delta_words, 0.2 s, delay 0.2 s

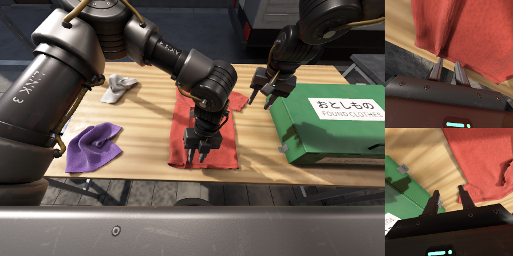R 236 372 359, -1 100 8, -92 -4 39, 45. L 13 473 191, -18 94 -29, 97 21 9, 29. Base. Head 0 56. Camera 1318, 0 83 56, 100 0 0

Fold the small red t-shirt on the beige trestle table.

R right 10 down 23 away 69 tipaway 4 cw 6 tipright 4 L right 40 up 32 away 4 tipnear 3 ccw 7 tipright 10 open 11 B500500500
